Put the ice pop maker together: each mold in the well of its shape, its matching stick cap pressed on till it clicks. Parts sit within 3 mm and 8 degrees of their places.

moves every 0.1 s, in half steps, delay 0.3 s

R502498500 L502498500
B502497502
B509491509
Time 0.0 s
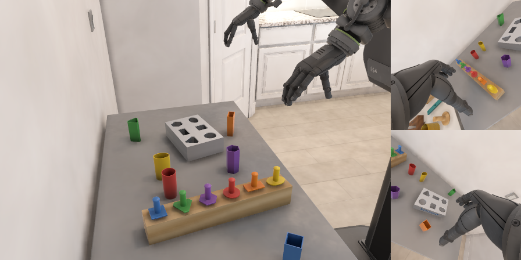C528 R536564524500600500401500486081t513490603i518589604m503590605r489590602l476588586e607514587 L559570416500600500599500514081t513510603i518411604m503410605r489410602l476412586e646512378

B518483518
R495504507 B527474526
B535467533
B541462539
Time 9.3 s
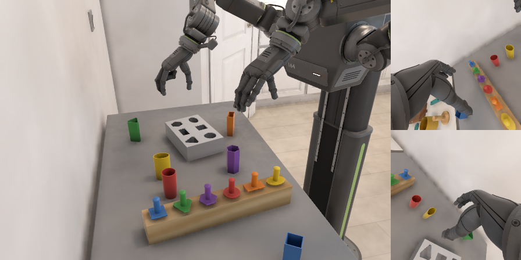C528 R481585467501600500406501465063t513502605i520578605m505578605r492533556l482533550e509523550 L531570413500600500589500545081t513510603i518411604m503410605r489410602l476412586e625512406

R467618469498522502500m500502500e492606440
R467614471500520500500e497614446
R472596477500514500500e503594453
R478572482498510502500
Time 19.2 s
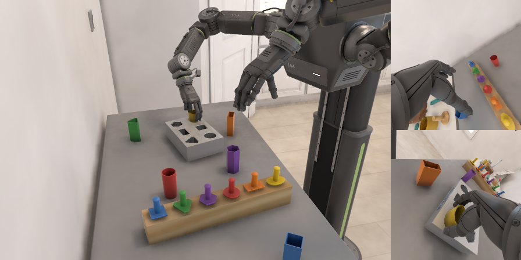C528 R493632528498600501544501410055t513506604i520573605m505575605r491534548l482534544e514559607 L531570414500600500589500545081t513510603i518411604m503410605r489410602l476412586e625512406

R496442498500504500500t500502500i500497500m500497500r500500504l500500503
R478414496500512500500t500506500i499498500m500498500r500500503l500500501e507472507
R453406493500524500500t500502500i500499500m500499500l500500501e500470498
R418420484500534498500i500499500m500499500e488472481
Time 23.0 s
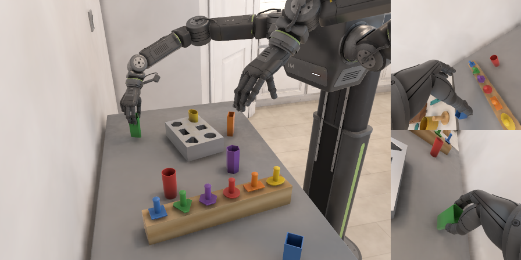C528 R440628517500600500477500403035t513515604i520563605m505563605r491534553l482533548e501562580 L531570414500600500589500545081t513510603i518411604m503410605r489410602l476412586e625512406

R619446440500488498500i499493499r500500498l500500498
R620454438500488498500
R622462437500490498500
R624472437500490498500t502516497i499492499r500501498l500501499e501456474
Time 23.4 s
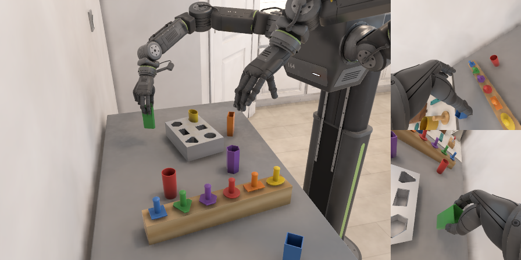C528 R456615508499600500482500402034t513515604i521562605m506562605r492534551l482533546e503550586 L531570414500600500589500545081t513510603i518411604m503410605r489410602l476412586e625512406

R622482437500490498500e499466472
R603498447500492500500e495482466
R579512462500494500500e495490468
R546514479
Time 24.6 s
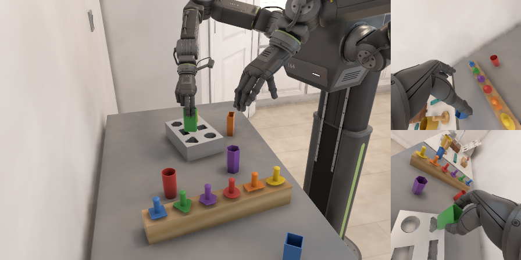C528 R492609488500600500492500400035t513515604i520562606m506562605r492534548l482534544e504538580 L531570414500600500589500545081t513510603i518411604m503410605r489410602l476412586e625512406

R508560503502502498500e487544489
R504574502502502498500e486548485
R502582502e488548483
R502582502t501512498i499494499m499495499r500501500l500501499e491554487
R504568502t500504500i500498500m500498500l500501500e493550491
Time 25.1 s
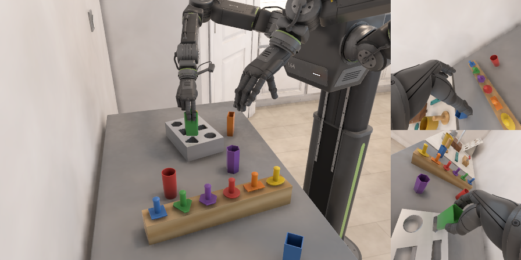C528 R493615488501600501492501400035t513515604i520562606m506562605r492534548l482534544e503542579 L531570414500600500589500545081t513510603i518411604m503410605r489410602l476412586e625512406

R504550502t500499500i500501500m500501500r500499500l500500501
R502526502t500499500i500501500r500499500l500499500
Rt500498500i500502500m500502500l500499500
Rt500498500i500502500m500502500
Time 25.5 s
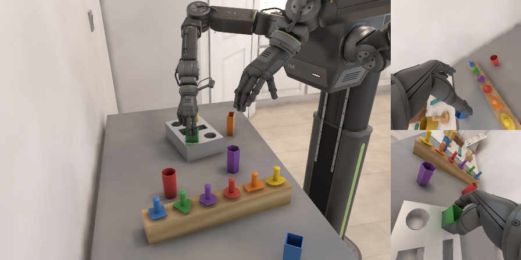C528 R493629488502600501491501400035t513514604i520562606m505563605r492535548l482535543e501551577 L531570414500600500589500545081t513510603i518411604m503410605r489410602l476412586e625513406

R502500502t500495500i500506500m500505500r500500501l501500501
Rt500497500m500505500
Rr500501504l501499504
R502498502r500500504l500499504
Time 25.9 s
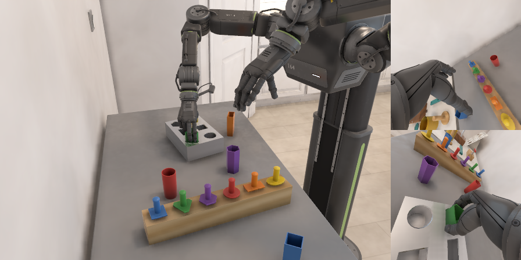C528 R493632488502600501491501400040t513512605i520565606m505565605r492534548l481534544e501553577 L531570414500600500589500545081t513510603i518411604m503410605r489410602l476412586e625513407

Lr500503501
Rr500500502 Li501500500m501500500r500520500l501510505
Rr500500502l500500501 Li502500500r501549484l504536503
Rl500500501 Lm502500500r502550462l506553484
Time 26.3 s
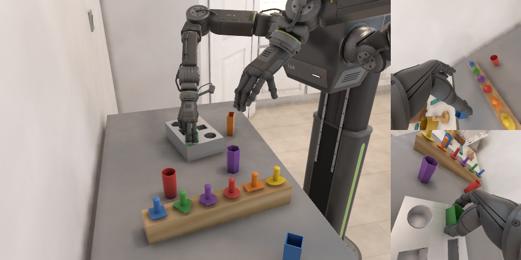C528 R493632488502600501491501400048t513509605i520570606m505569605r492534551l482533547e501553577 L531570414500600500589500545081t513510603i518411604m503410605r489410602l476412586e625513407

Rr500500502l500500502 Lr502529458l504541461
Lr501508474l502517463
Ll500501481
Lr500500498l500499495
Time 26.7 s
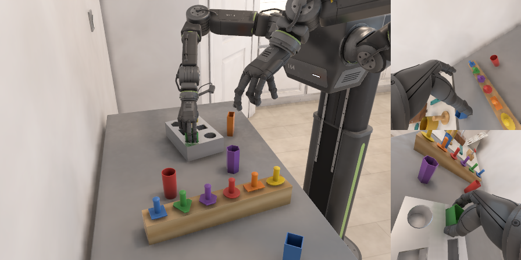C528 R493632488502600501491501400048t513509605i520570606m505569605r492534554l482533549e501553577 L531570414500600500589500545081t513510603i519411604m505410605r490459585l480451588e625513407

R502492502 L508502501t500496501i500507501m500504500r500500496l500499498
R502472502 L524512502500502500500t500491501i500512501m500509500
R499446506 L546526497500506500500t500489501i500514500m500512500
R490414519500502500500 L574542493500518500500t500487500i500511500m500512500
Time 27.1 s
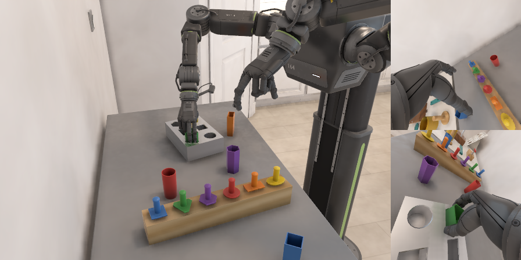C528 R493632488502600501491501400048t513509605i520570606m505569605r492534555l482533550e501553577 L531570414500600500589500545081t513511603i520411604m506410605r491466559l482468552e625513407

R480398536500504500500 L593558485500528500500t500489500i500505500m500511500
R464398558500506500500e525468570 L598572474500534500500t500495500i500504500m500505500
R449408577500508500500e530478577 L591580461500538500500t500498500i500501500m500501500
R439422591500508500500e534490583 L573586446500542500500t500488499i500506500m500505499r500500498l501500499
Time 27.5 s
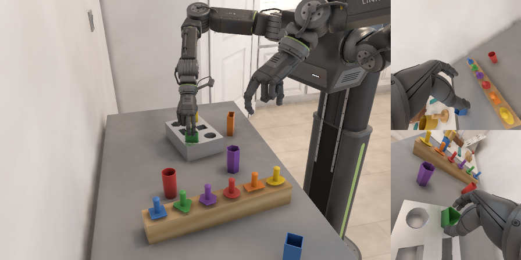C528 R492624490502600501491501400048t513509605i520570606m505570605r492534555l482533550e502550580 L537574413500600500591500542061t513498605i520427605m505423605r491466556l482467550e632518404

R432432599500510500500e536498579 L552590433500544498500t500498500i500501500m500502500r500500499l501500500
R428442604500510500500 L528590419500544498500
R428448606500510502500 L509586411500542498500r500500501
R430456605500508502500 L495576406498538498500e478538496
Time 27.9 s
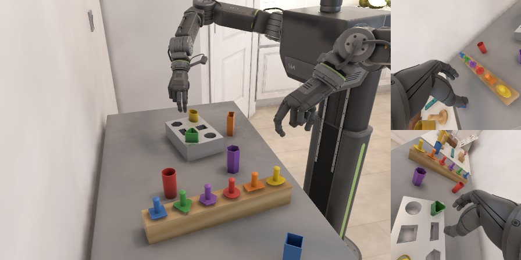C528 R484608501502600500487501401048t513509605i520570606m505570605r492534555l482533550e507546593 L553587406499600500598501521048t513490604i520431605m505429605r491466555l482467550e650548396

R432460603502508502500 L482566403496536500500e453548491
R432464603502508500500 L468564405496538500500e423582492
R428466606500510500500 L456568406498540500500e399578490
R424470608500510500500 L454572422498540498500e395556490
